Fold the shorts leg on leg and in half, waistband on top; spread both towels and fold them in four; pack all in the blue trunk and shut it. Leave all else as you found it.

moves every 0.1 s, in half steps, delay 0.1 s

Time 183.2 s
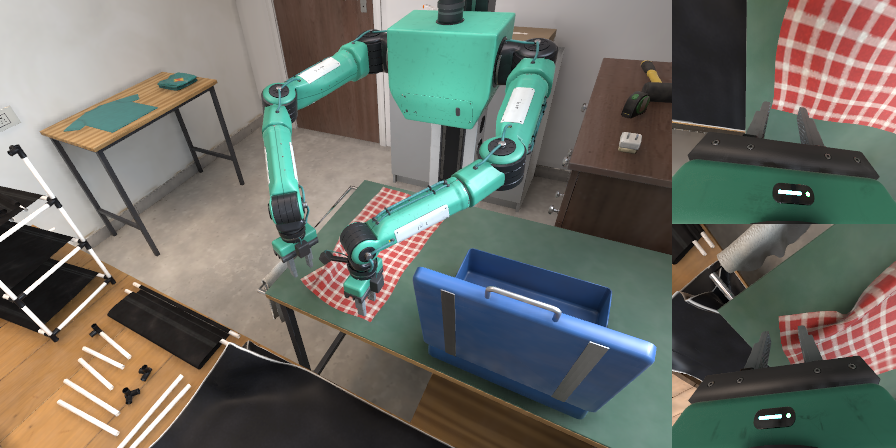C540 R453705445500600500580500561041e445622534 L494706413500600500552500585041e578634451

R504522499499506501500
R501522499499508501500
R503520500500508500500
R504518499500506500500
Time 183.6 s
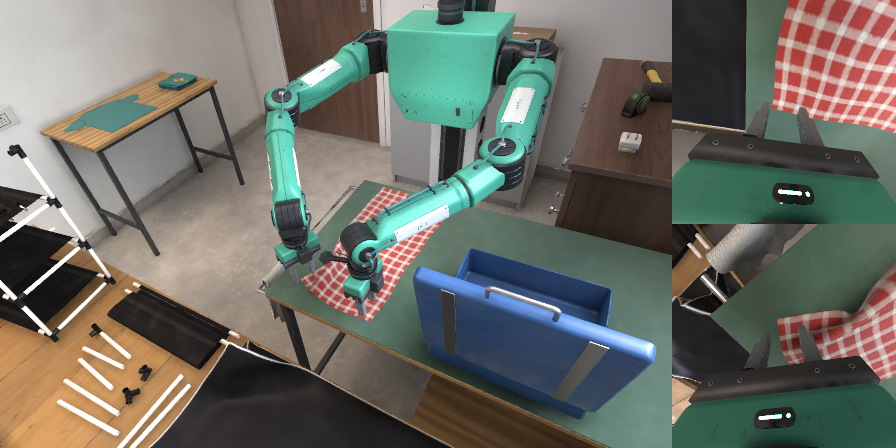C540 R453710444500600500582500557041e446625533 L494706413500600500552500585041e578634451

R504512499
R503506500500502500500
hold
hold
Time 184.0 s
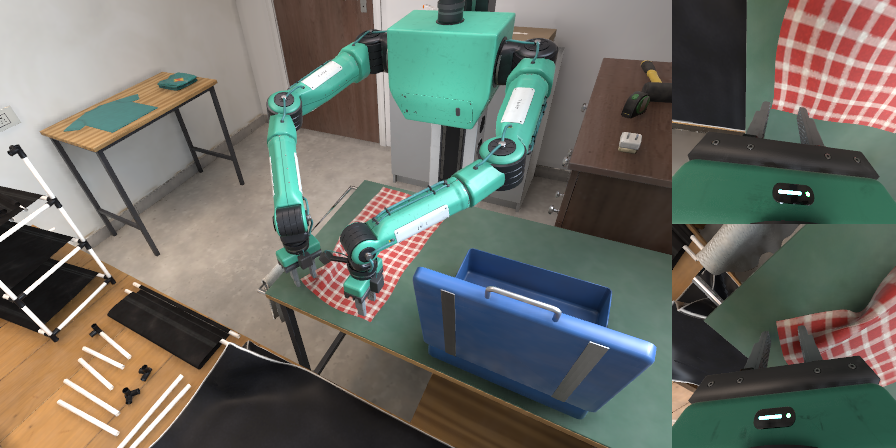C540 R454713443500600500584500554041e448627532 L494706413500600500552500585041e578634451

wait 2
R500500503
hold
R501502501
R501502501
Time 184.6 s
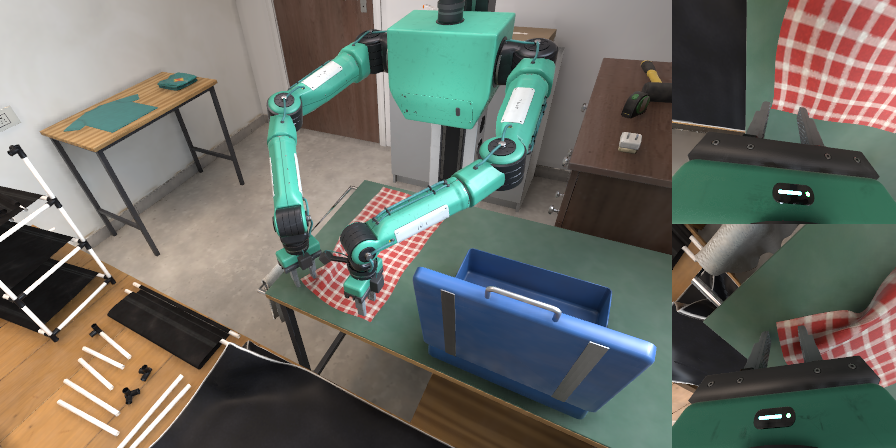C540 R453714444500600500584500554041e448627532 L494706413500600500552500585041e578634451

R503502503
R501502501
R501500501
hold
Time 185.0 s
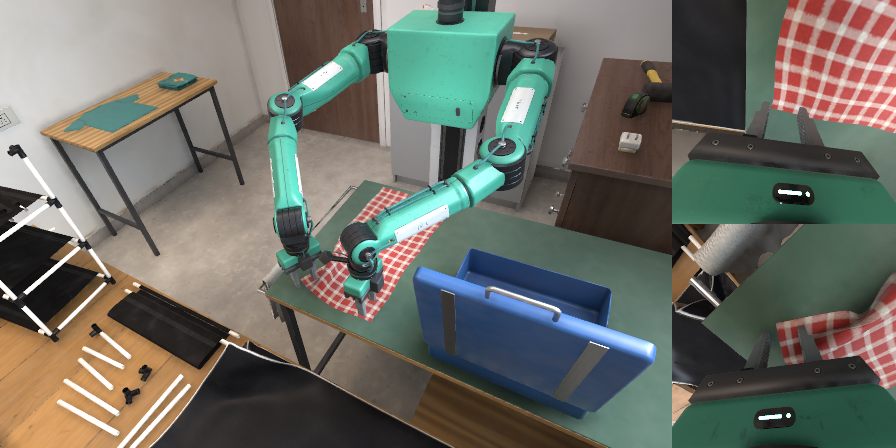C540 R454715443500600500584500554041e448628531 L494706413500600500552500585041e578634451

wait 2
R501500501500498500500
R497500500499494501500
R496500498499490501500
R492502497500486500500
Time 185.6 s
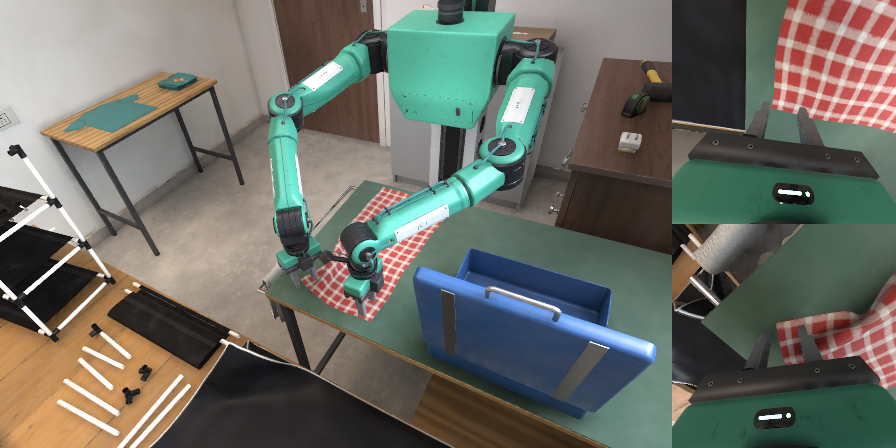C540 R453714443500600500583500556041e448628531 L494706413500600500552500585041e578634451

R492502494500484500500
R490502495499484501500
R490502495499484501500
R490502495499484501500
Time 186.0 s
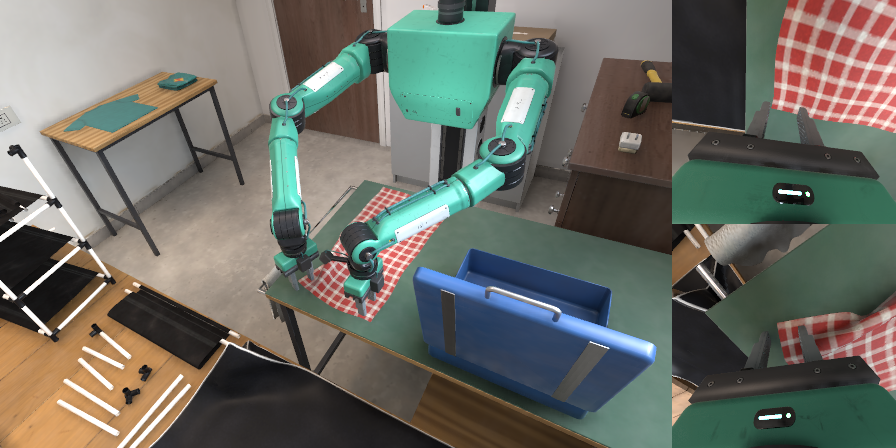C540 R452715442500600500577500564041e449629530 L494706413500600500552500585041e578634451

R492502494499484501500
R492502494500482503500
R490502495500482503500
R489502494499484501500
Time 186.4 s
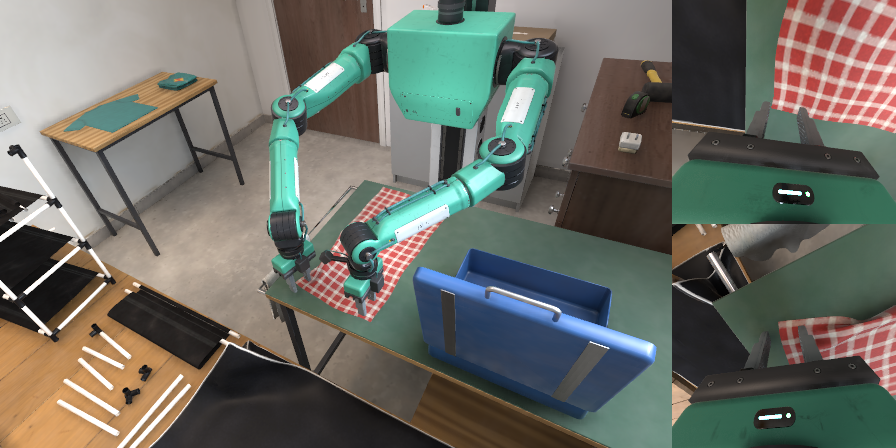C540 R450715441500600500568500573041e451629529 L494706413500600500552500585041e578634451

R489502494499484501500
R490502495499484501500
R492502497499488501500
R494502500499492501500
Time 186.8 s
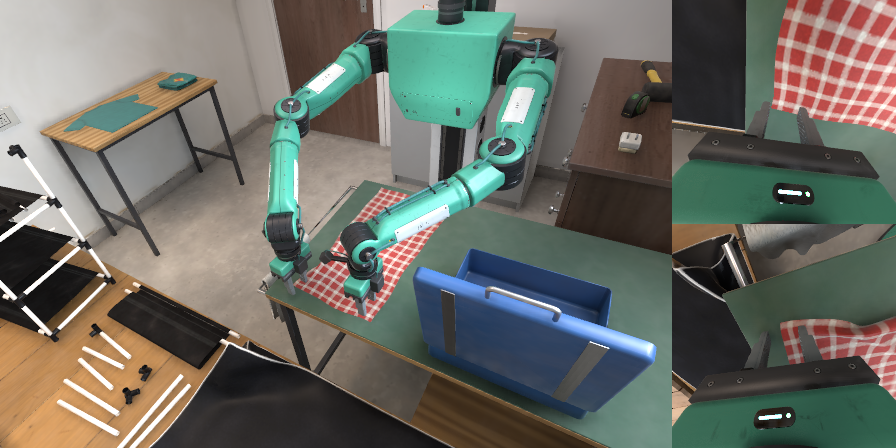C540 R448715439500600500559500581041e452630528 L494706413500600500552500585041e578634451

hold
hold
R499492501
R499486501
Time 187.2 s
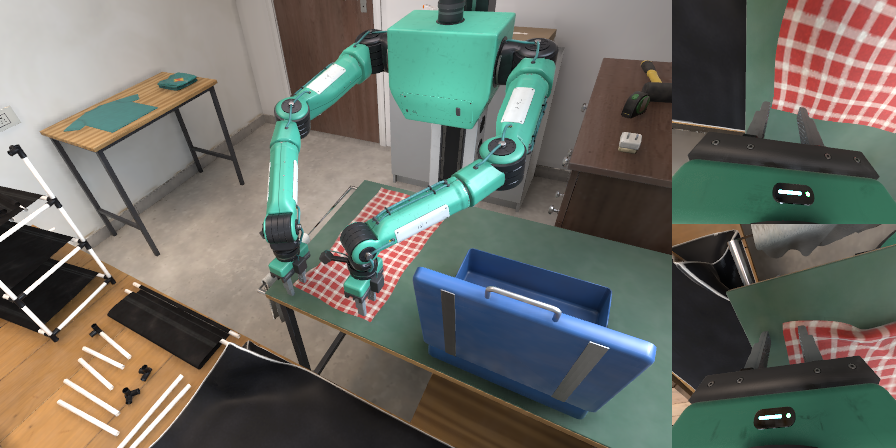C540 R448715439500600500556500583041e453631528 L494706413500600500552500585041e578634451

R500480500
R501480501
R503484503
hold
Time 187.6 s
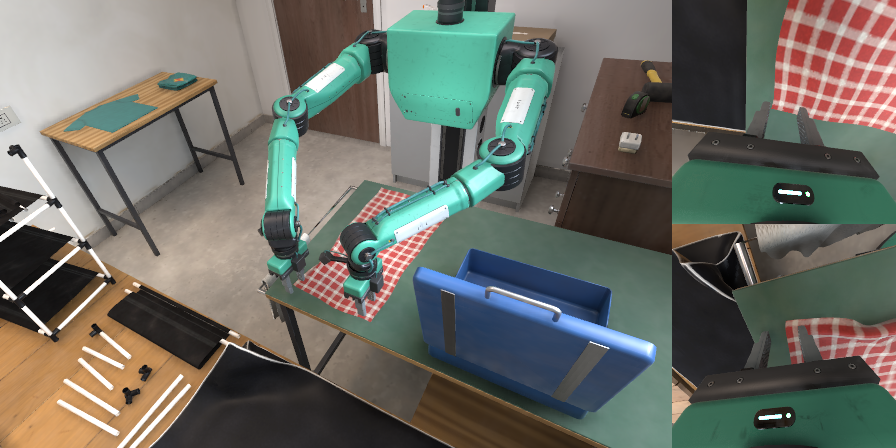C540 R447711438500600500556500583041e452629528 L494706413500600500552500585041e578634451

hold
hold
R506500503 L501502501
R507502505501500499500 L501508499501500499503
R508504506 L499512496503502497500
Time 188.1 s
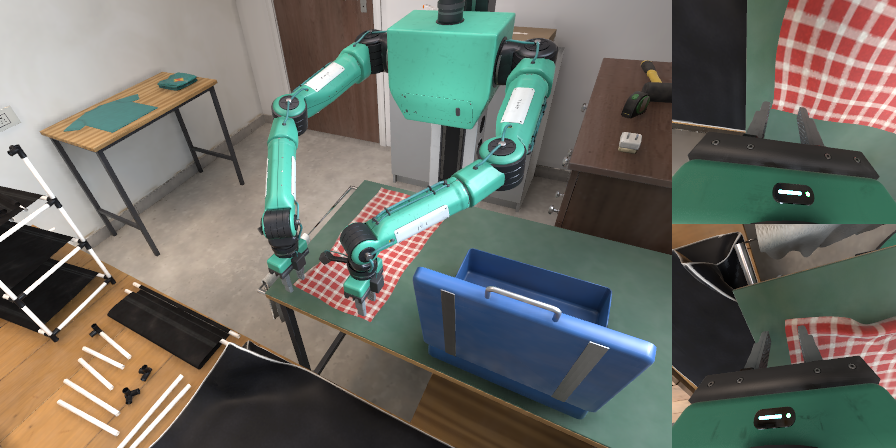C540 R447711439500600500556500583041e451628528 L494706413500600500552500585041e578634451

R511504506501500499503 L497514494
R512504508504500499500 L499516496503500500500
R514504506 L502516493503500500500
R513504505501500499500 L502512496501502499500
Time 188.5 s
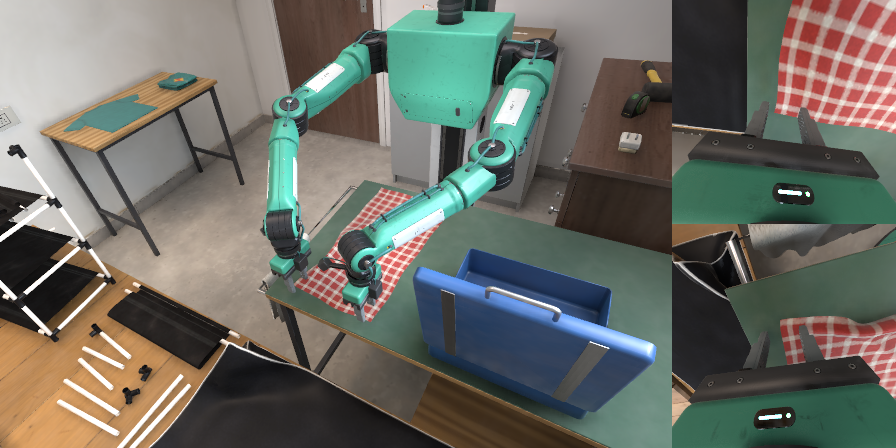C540 R449712440501600502556498583044e452629528 L493710411501600502553498585044e574636454

R508502506501500499500 L501510499
hold
L504500502500500500500
L504496502
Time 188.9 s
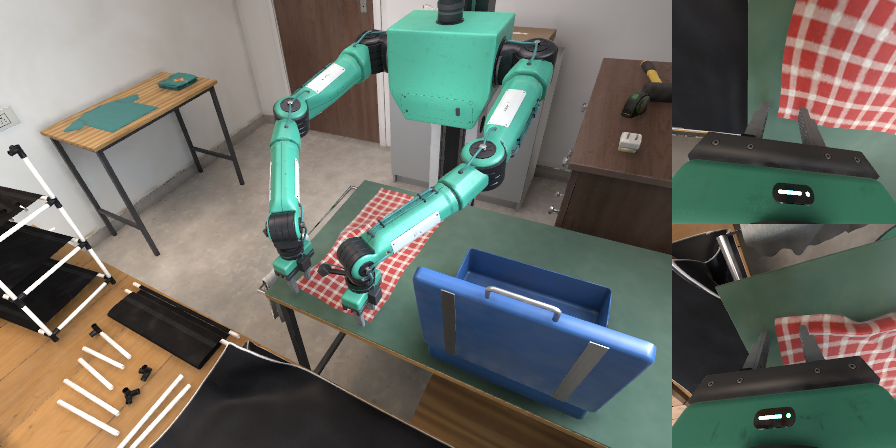C540 R451713440502600503556496583044e452630528 L492712410502600503553496584044e570638457

hold
hold
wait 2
R501496504
hold
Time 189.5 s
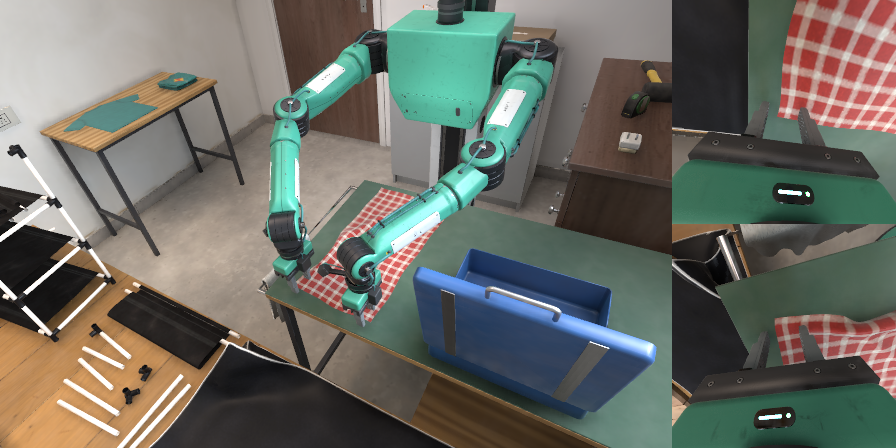C540 R451713440502600503556496583044e452630528 L493712410502600503553496584044e570638457

hold
hold
hold
R501502501 L504500502
R501504501 L503502503
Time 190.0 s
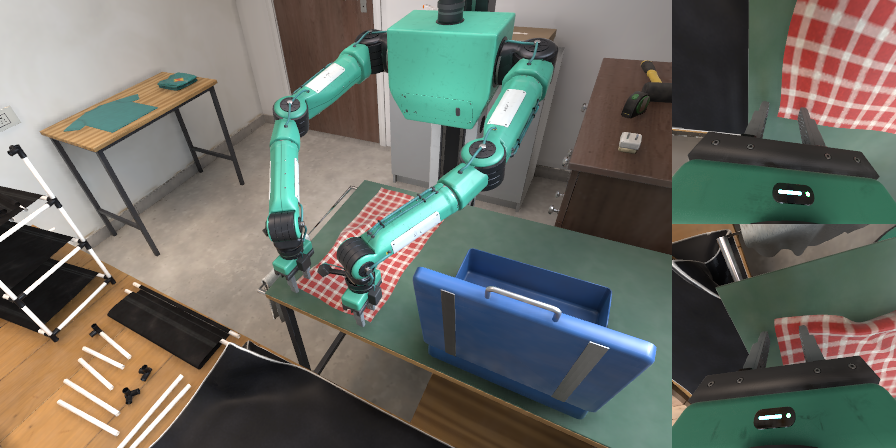C540 R451713440502600503556496583044e452629528 L493712410502600503553496584044e570638457

R503504503 L504504504
R503502503 L504504504
R501504504 L503504503
R501504501 L501504504
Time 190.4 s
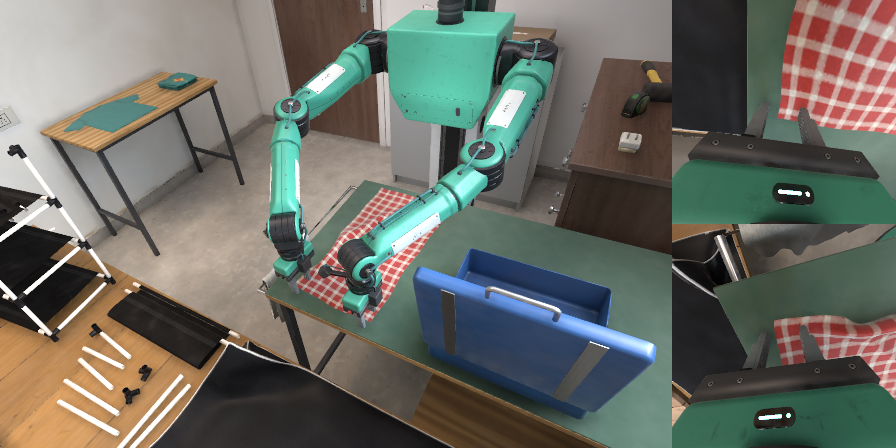C540 R451715440502600503556496583044e452630528 L493714410502600503553496585043e570638457

R501506501 L501506504
hold
hold
R501506504500500500495 L503504506501500499495
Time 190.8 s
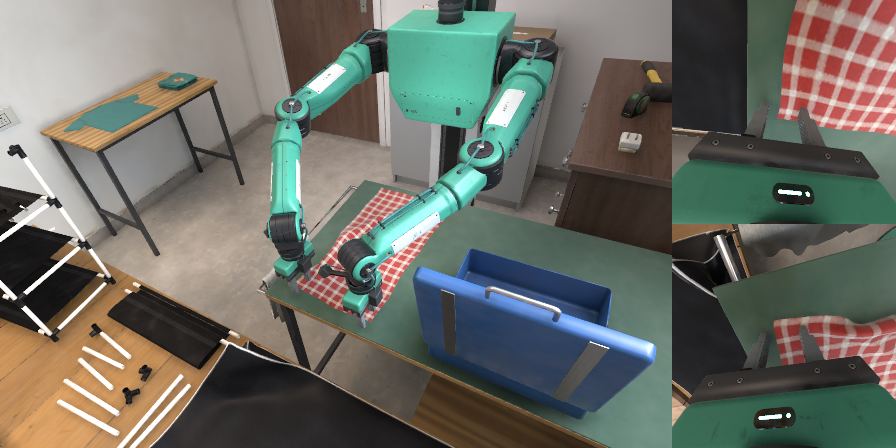C540 R451715440502600503556497583044e453631528 L493714410502600503553497585043e569638458

R503506506 L504504507
R504504507501500499493 L505504509500500500490
R504504507 L507504510
R505504509500500500494 L508504512503500500495
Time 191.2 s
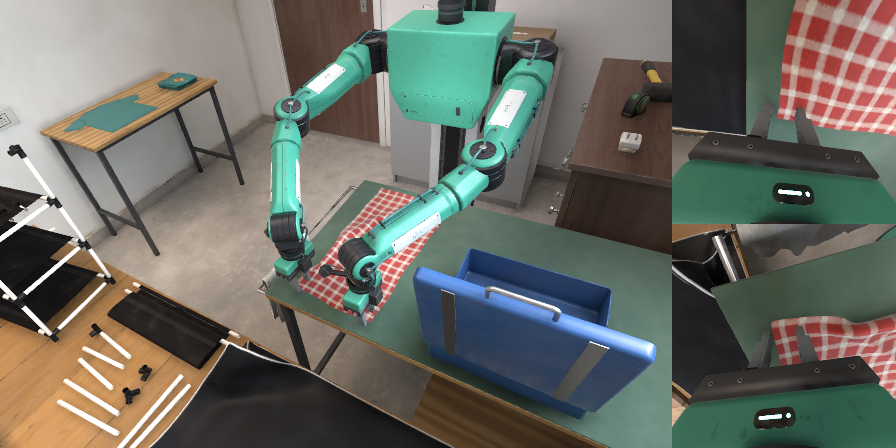C540 R451715441502600503556496583034e452630528 L493714410502600502553497585033e570638457

R507504510 L508504512
R505504509500500500494 L507504510501500499495
R507504510 L508504512
R504504507500500500496 L507504510500500500493
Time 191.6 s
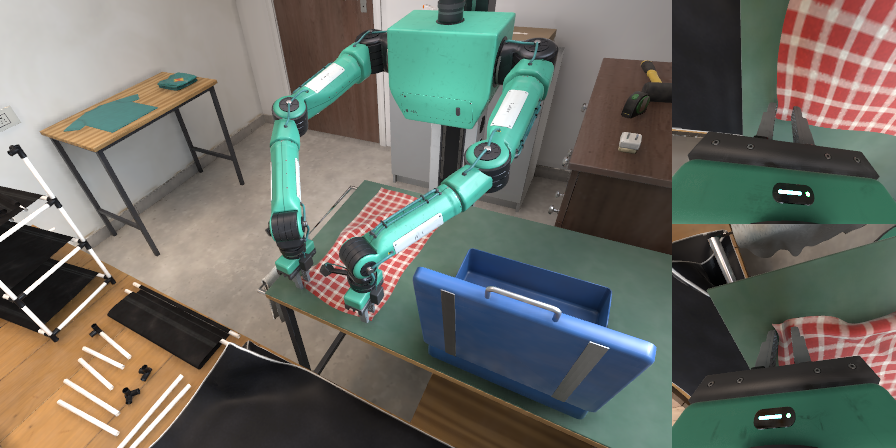C540 R452715442502600503556497583021e451630529 L494714412502600503553496585023e572639455

R505504509 L507504510
R505504509500500500494 L507504510500500500494
R507504510 L507506510
R504504507500500500495 L507506510501502499493
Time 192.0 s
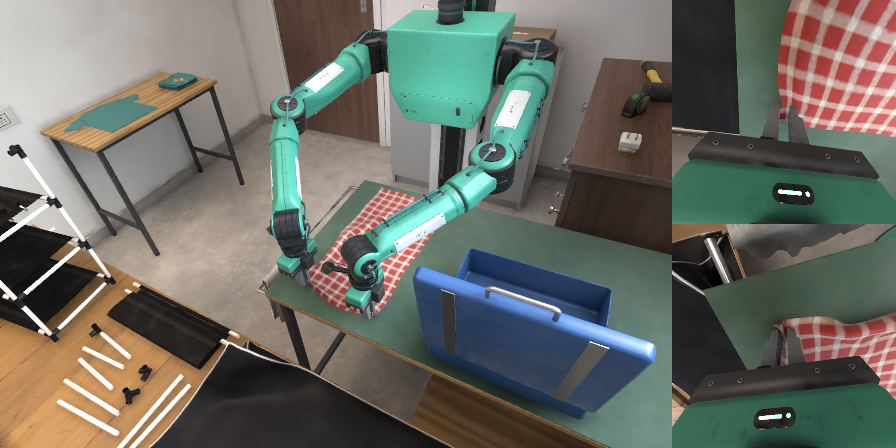C540 R453715443502600503556497583011e450629530 L494714413502600503553497585013e575639454

R507504510500500500495 L508504512501500499494
R505504509 L506506513
R504506507
L503504506501502501495
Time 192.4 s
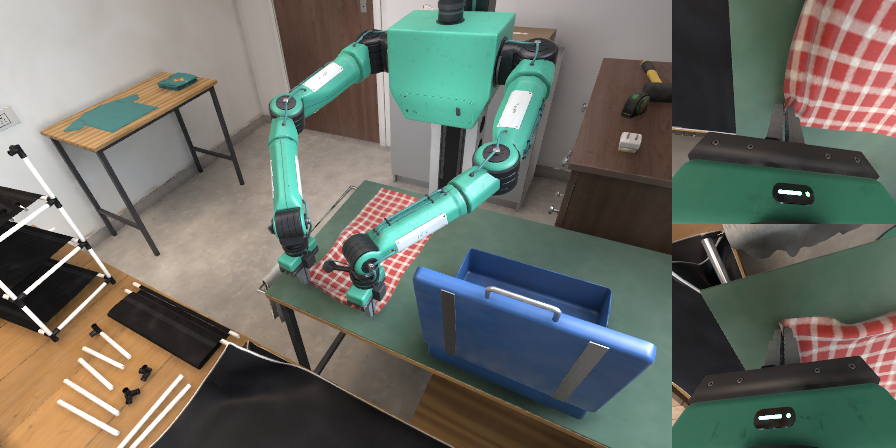C540 R453715444501600502556497583003e449629531 L495714414502600503553497585004e576639453

hold
hold
hold
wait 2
R502498509500498500500 L504498507
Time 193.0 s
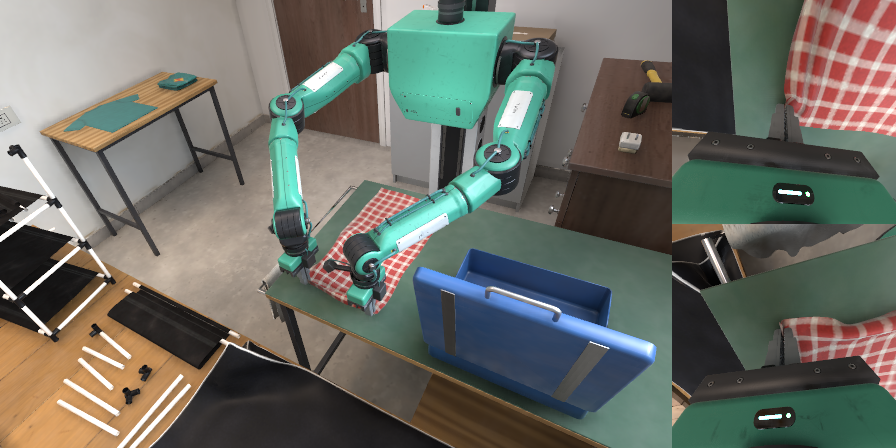C540 R453715444501600502556497583003e449629531 L495713414501600503554497584002e577639453

R502488509 L505488512497498500500
R504474507499496501500 L509474516496498501500
R507460507496496501500 L513462518494498503500
R511452512494494503500 L516454523494498503500
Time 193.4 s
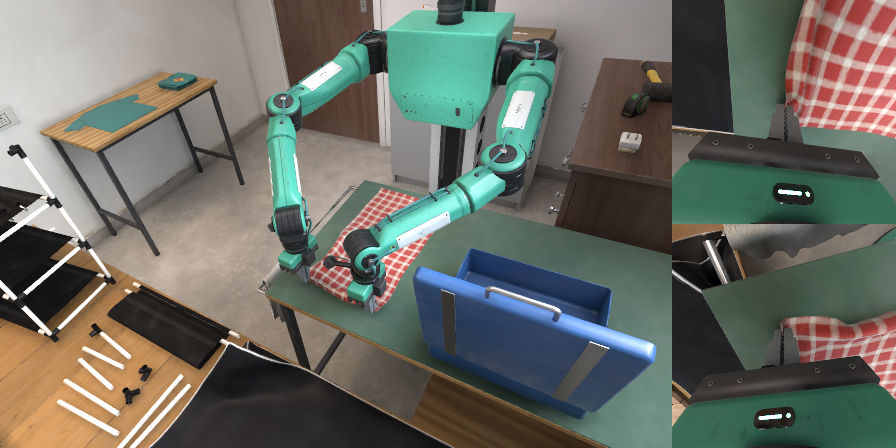C540 R453712445501600502555498584003e447627533 L496711416501600501553498585002e581637450

R511448515493494504500 L517450528494498503500
R515446519494496505500 L518448529493500504500
R516448523496498504500 L517448528494500505500
R520446528494500503500 L520448531496500504500e535472485
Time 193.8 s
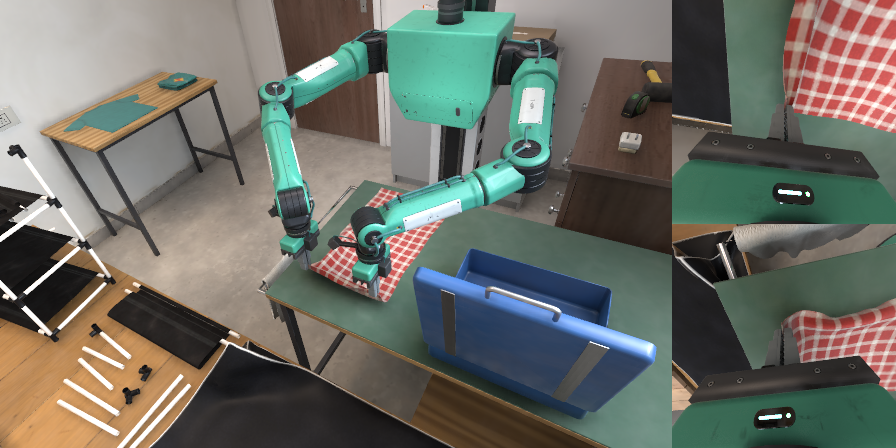C540 R456702448498600497552504586003e441620538 L499701421498600496552504585002e591633445

R521448532493500504500 L521448532494500503500e530468486
R522448534493500504500 L522448534494500503500
R524450535494500503500 L524450535496500504500
R527450535494500503500 L525452537496500504500
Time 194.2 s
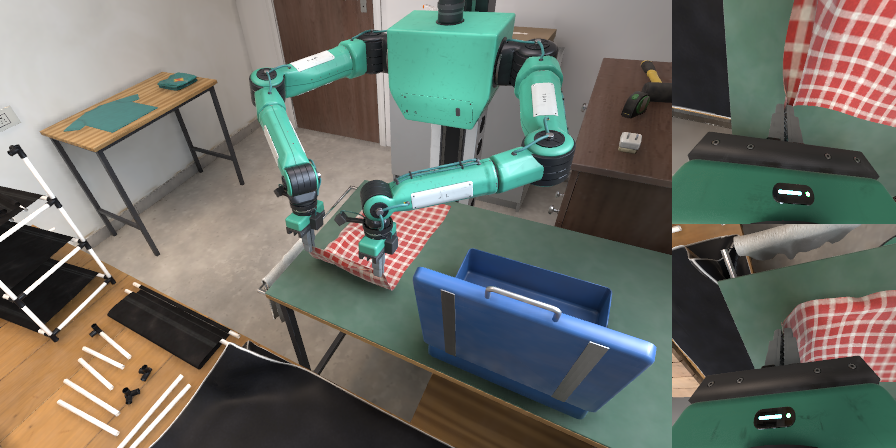C540 R460691454495600492551510585003e436612544 L504690427496600491552510585002e599626442

R526452538496500504500 L526452538493500504500
R526454538496500504500 L525454539493500504500
R528456540493500504500 L526456538493500504500
R528458540493500504500e487470528 L526458538493500504500
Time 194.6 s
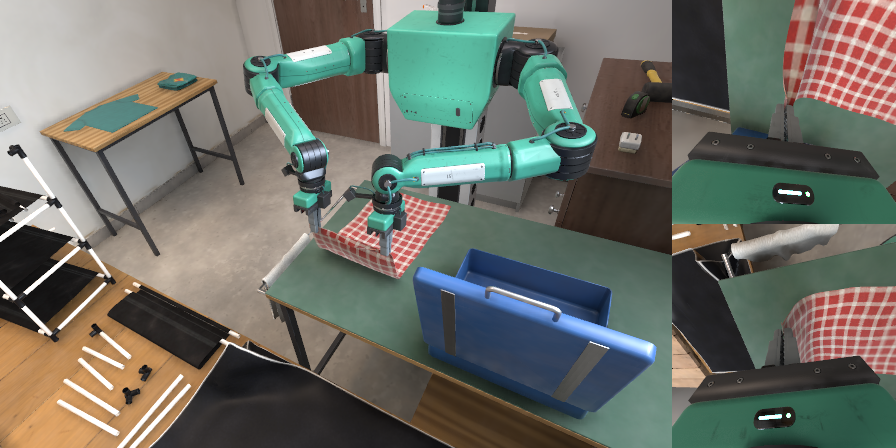C540 R465681462492599488551515585003e432605551 L509680435492599486551516585002e607622440

R528458540493500504500e490468525 L525458539493500504500
R526462538493500504500 L525460539493500504500
R529462541493500504500 L528462542493500504500
R528462542494500505500 L528464542493500504500
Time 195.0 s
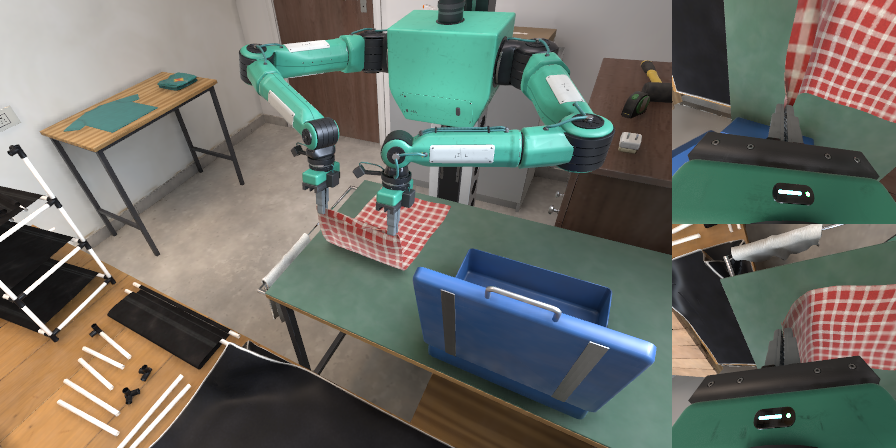C540 R471672470489598481550521584003e429599557 L514672443489598481550522583002e613617439

R529462544494500505500 L529462544493500504500e520480498
R529464544493500504500 L529464544493500504500e516478499
R530468543493500504500 L529468544493500504500e520482498
R528472540493500504500 L525472539493500504500e516484499
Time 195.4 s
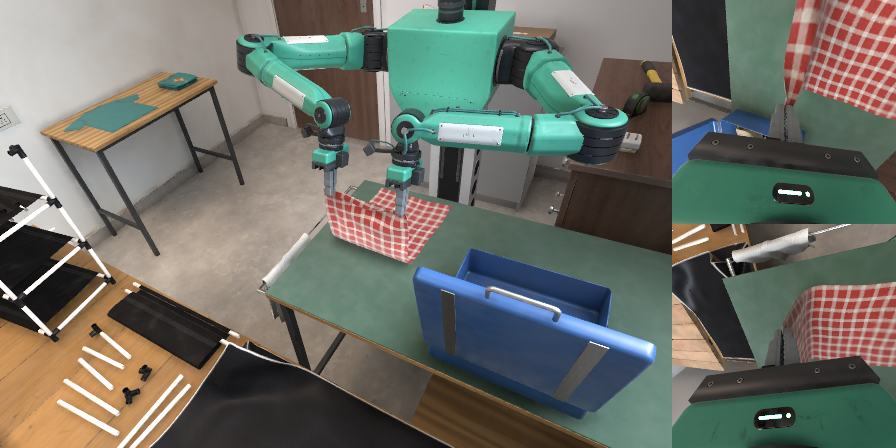C540 R477665479486596476549528582003e427593563 L521664452486596475549529582002e618613438

R521476532 L521476532496500504500
R516482526497500503500 L517482525497500503500
R513486518 L512486519
hold
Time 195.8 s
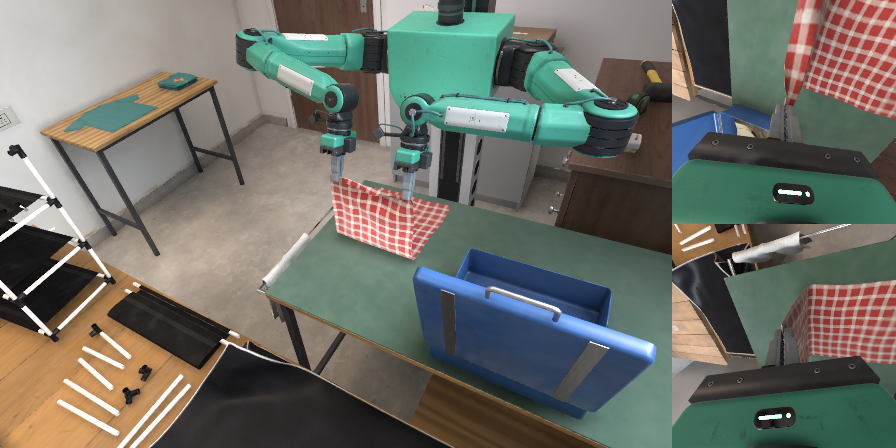C540 R481660486483595472549533581003e427591566 L525659459483594471549533581002e621610438

L503498503
R501500501
hold
hold
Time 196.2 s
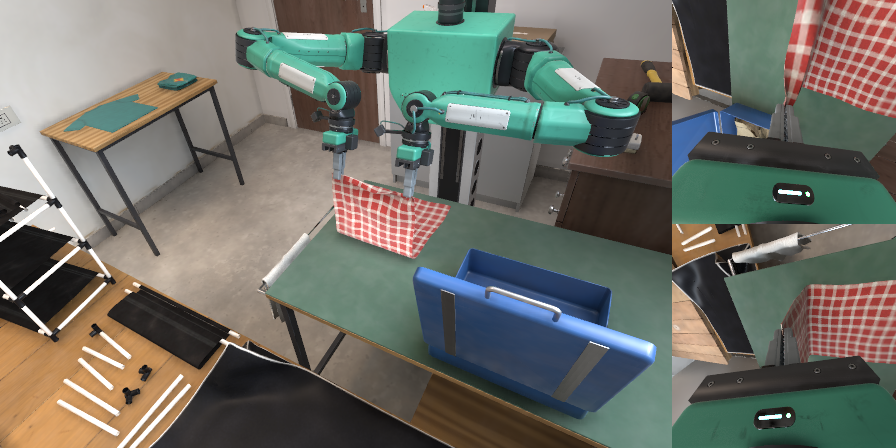C540 R482659487483594472549533581003e427591567 L526659460483594471549533581002e621609438

hold
hold
hold
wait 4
Re500494497 Le497500500
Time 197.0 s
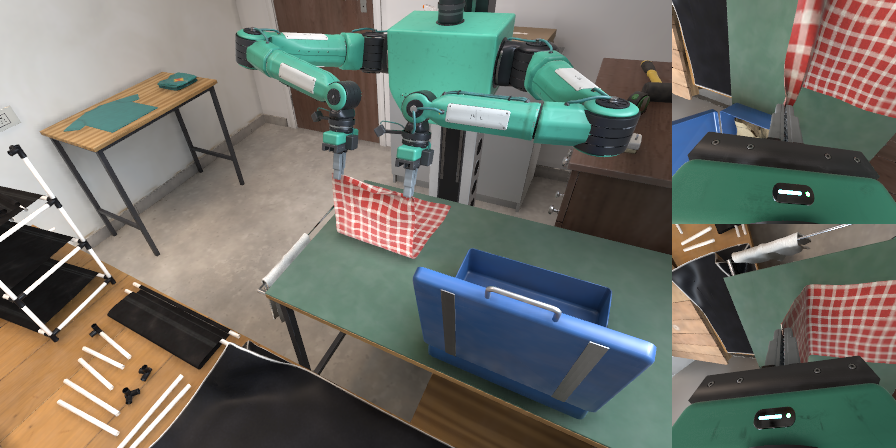C540 R482659487483594472549533581003e427591567 L526659460483594471549533581002e621609438

Re500492494 L503500503e497498500
Re500492494 Le497494500
R503502503e499492493 L501500501e499492499
Re499490493 Le497490500
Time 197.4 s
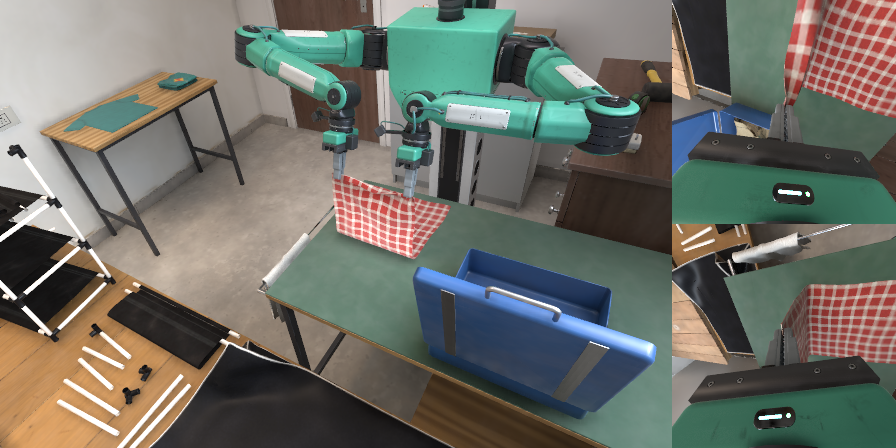C540 R482659487483594472549533581003e427589566 L526659460483594471549533581002e621609438

R501500501499500501500e499486490 Le497486500
Re499484490 L503502503e497486500
Re499482490 Le497482500
Re499484490 Le497484500
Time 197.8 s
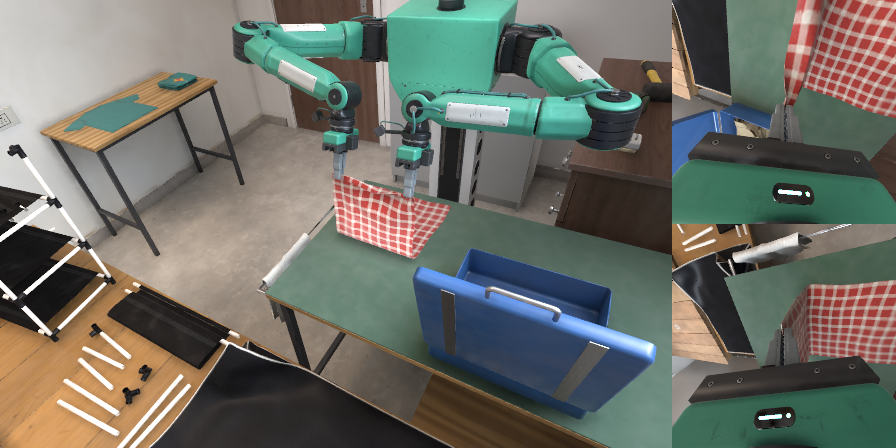C540 R483659487483594471548533581003e427586565 L526659460483594471549533581002e621605438

Re499482490 Le497482500
Re499482490 Le497482500
Re499482490 Le499482501
R500500503e500484492 Le499482501
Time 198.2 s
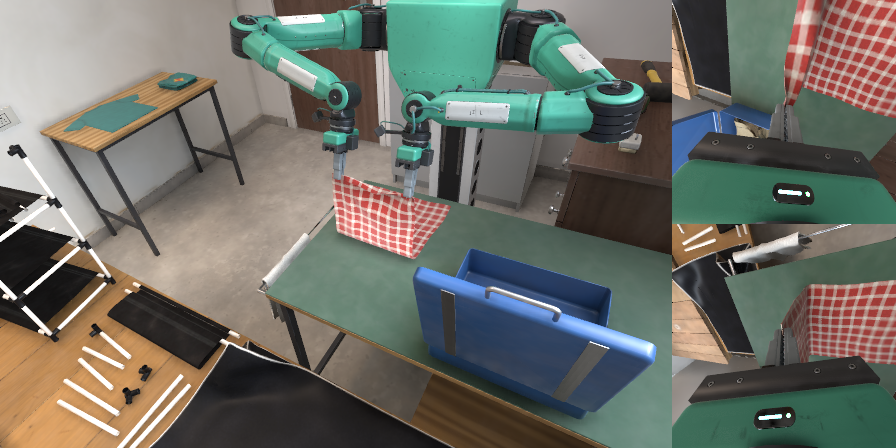C540 R483659487483594471548533581003e426581563 L526659461483594472548533581002e621601438

Re500484492 Le499484501
R501498501e500486492 Le496486501
Re502488493 L501496501e499486501
Re500492494 Le499490501
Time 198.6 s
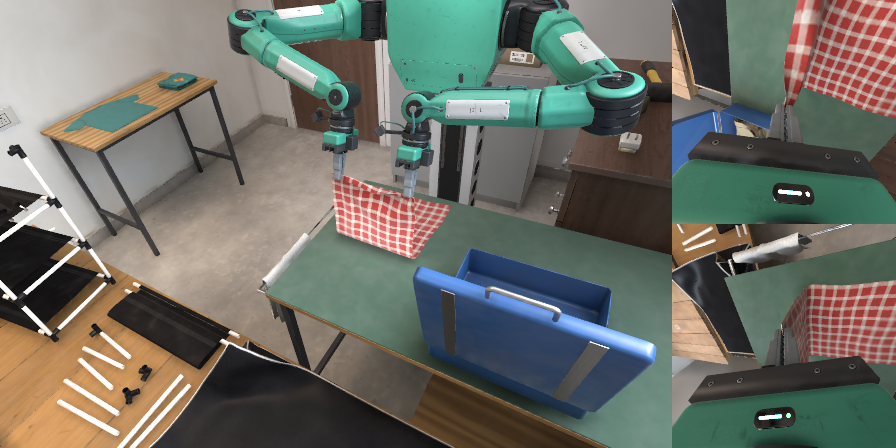C540 R482659487483594471548533581003e427578561 L526659460483594472548533581002e620597439

R501496501
Re502496496 Le499496501
hold
L501496501
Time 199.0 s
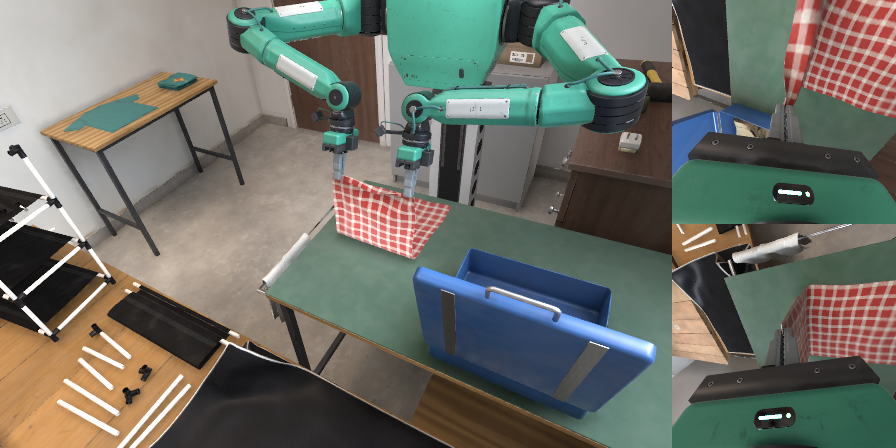C540 R482659487483594471548533581003e427576561 L526659460483594472548533581002e620596439

hold
L501496501497500500500
hold
hold
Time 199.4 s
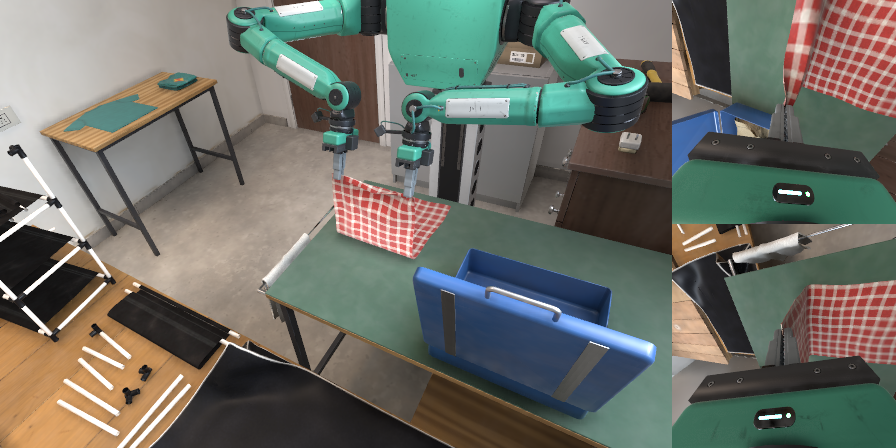C540 R482659487483594471548533581003e427576560 L526659460483594471549534581002e620595439

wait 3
R503498503 L503498503
R505498509 L507500507
R511500515498502504500 L511500515499500501500
R516502523497502506500 L516502523496500504500
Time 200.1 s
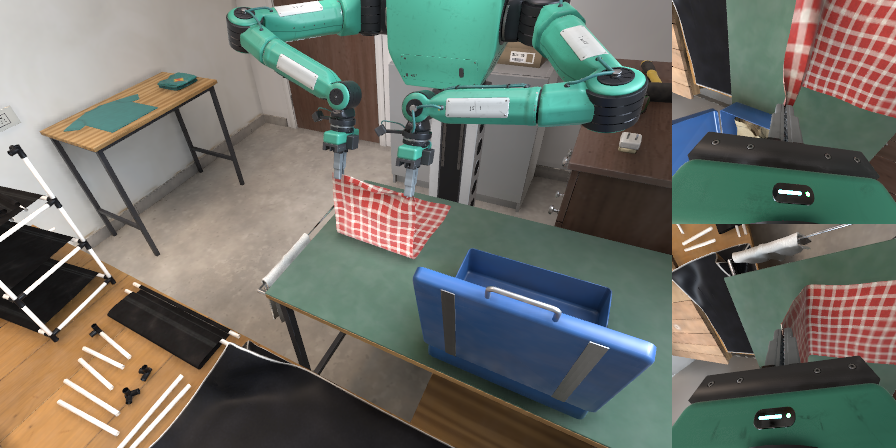C540 R483659488483594471548534581003e427576561 L527659461483594470548534581002e620595439

R523506531497502508500 L521504529494502503500
R526510538497502508500 L528508537493502504500
R529512541495502510500 L529510541491500505500
R530516545494504511500 L530514545491500505500
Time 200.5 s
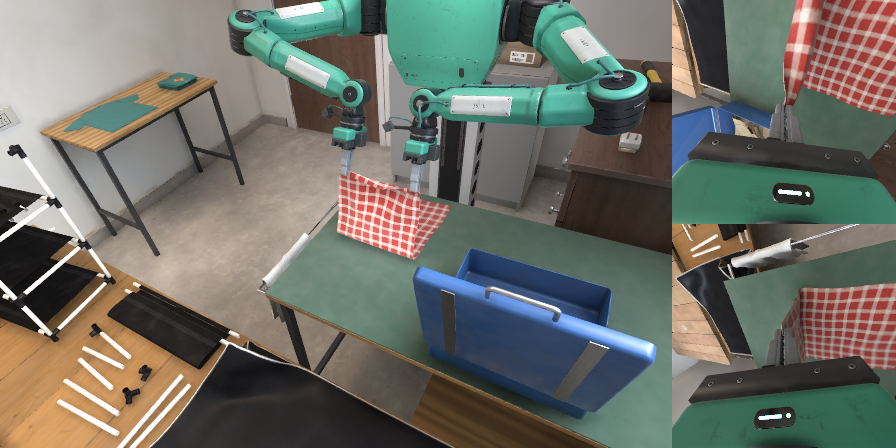C540 R488661494477592469548538579003e427577559 L532660468480592466548539578002e622597439

R530518545495504513500e516512467 L530518545491500505500
R530520545497504511500 L530520545491500505500
R530522543497504511500 L530520543491500505500
R529526544495502510500 L529526544493500504500
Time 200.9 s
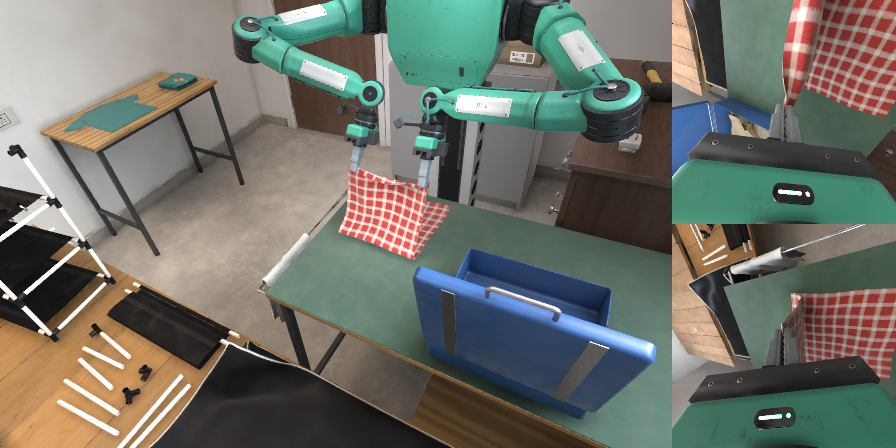C540 R494665504468589466546545576003e431581552 L538664477476589461546546576002e622602440

R528528542495502507500 L528528542494500503500
R528534542497502506500 L526532541494500503500e487530506
R528538542497502506500 L526538541494500503500
R526542541495502507500 L526542541494502503500
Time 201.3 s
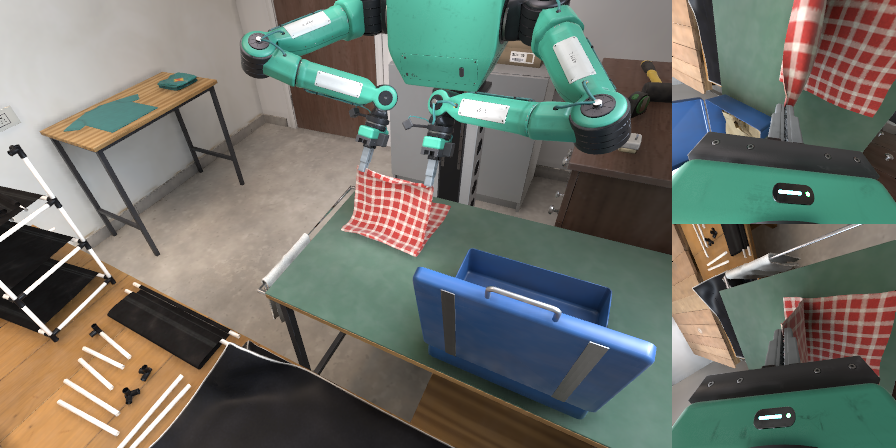C540 R500672512463586464545550574003e435589546 L544671486474586457545551574002e620609441

R525542539495502507500e531550469 L526542538494500503500
R526546541498502507500 L526546538494500503500
R525548539497502506500 L526548538494500503500
R524548538495502507500 L524548538494500503500
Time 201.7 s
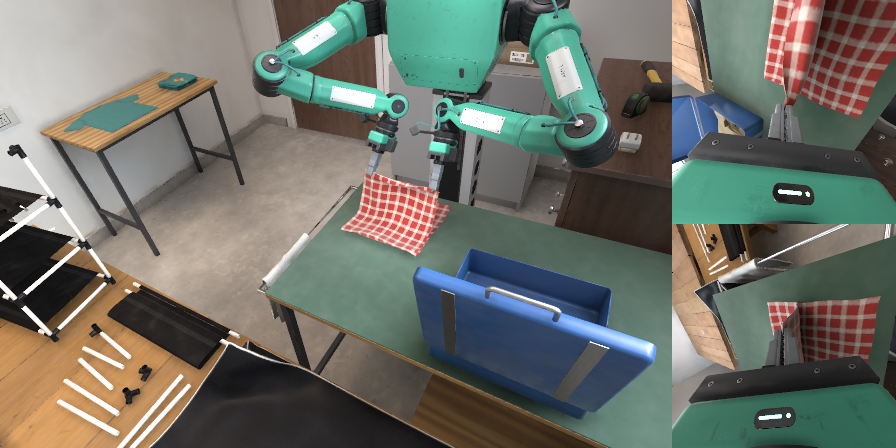C540 R506682521459583463544554572003e441601539 L549681494472584453544554571002e617619444

R522548536495502507500 L522548536494500503500e489542518
R522548536 L522548536e492538518
R521548535 L524548535499500501500e496538520
R521548532 L522550534
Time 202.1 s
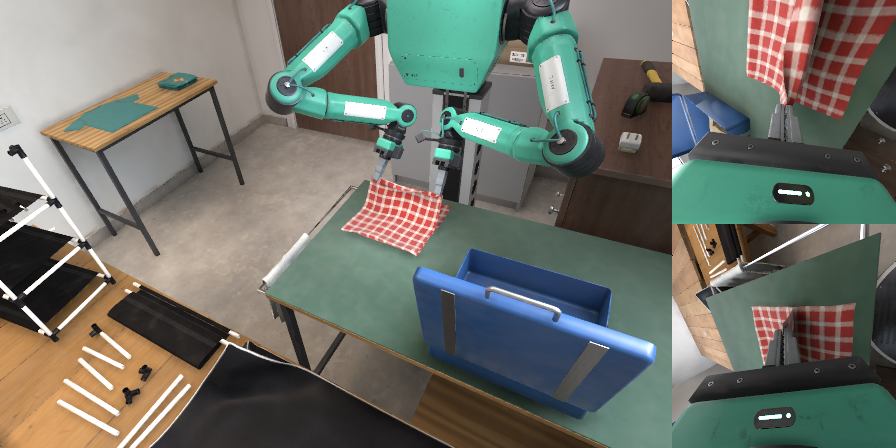C540 R510692528456581461543557570003e449614536 L554692501471582451543557570002e615629448

R520550534 L521550532
R518550532 L520548531
R518548529 L520548531500502500500
R516542526 L516544526
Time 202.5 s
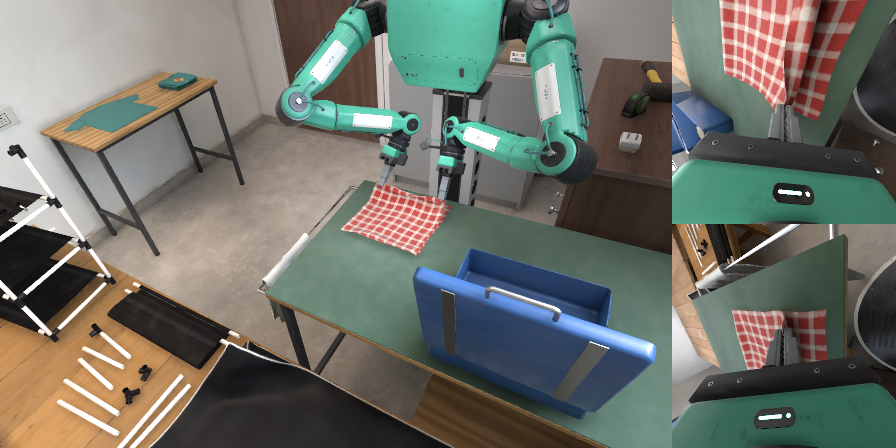C540 R514703535456581461543557570003e454626536 L558703508471582451543557570002e615638453

R515536522 L512536522e496520514
R509528516 L509526516e495514510
R505520512 L508518512e498510507
R504510507 L505510506
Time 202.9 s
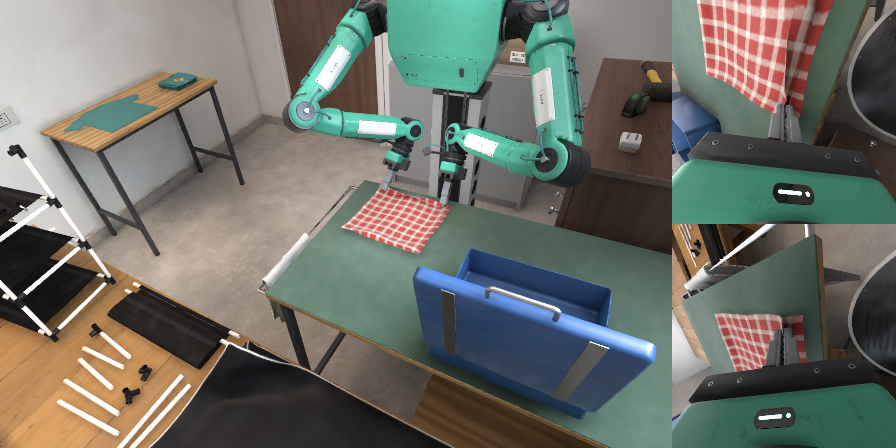C540 R517711538456581461543557570003e458633538 L561710511470582451543558570002e615643457

hold
hold
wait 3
R499500501 L497498500
hold
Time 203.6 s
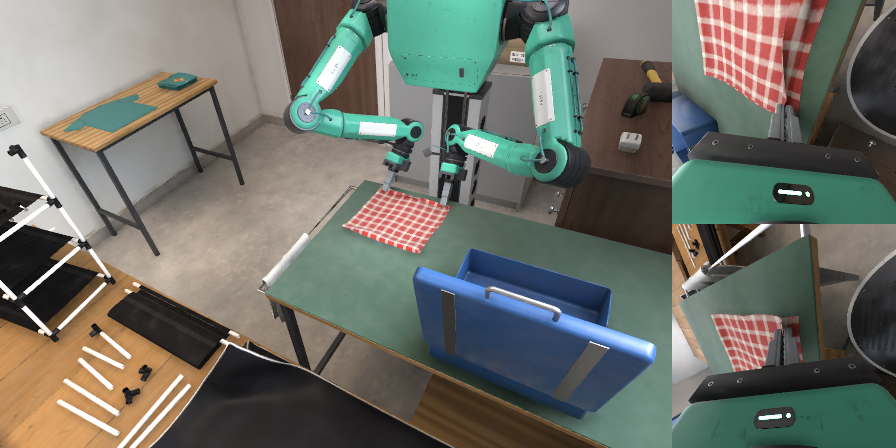C540 R517712539456581461543557570003e458634538 L561711512470582451543557570002e615644457

hold
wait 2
R500498500
hold
hold
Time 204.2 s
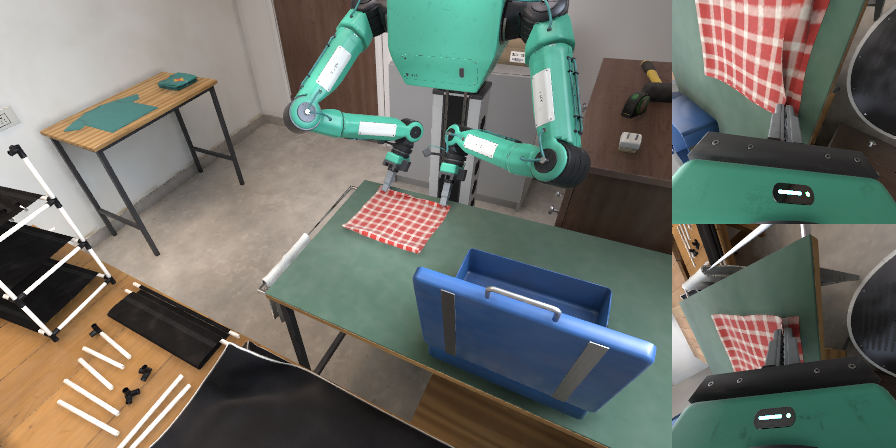C540 R517712539456581461543557570003e458634538 L561711512470582451543557570002e615643457

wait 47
R500498500500500500505 L500498500500500500510
R499498499 L499498499500500500506
R499498499500500500507 L499496499500500500504
R499496499 L499496499
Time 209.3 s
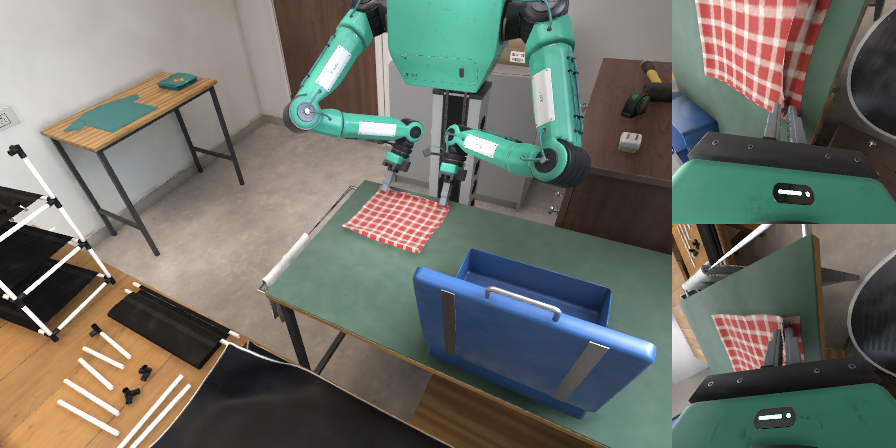C540 R517712538456581461543557570005e458633538 L561711511470582451543557570006e615643457

R500498500500500500507 L500494500499500501512
R500496500 L500494500
R503496503500500500504 L501494501500500500505
R503494503 L501494501
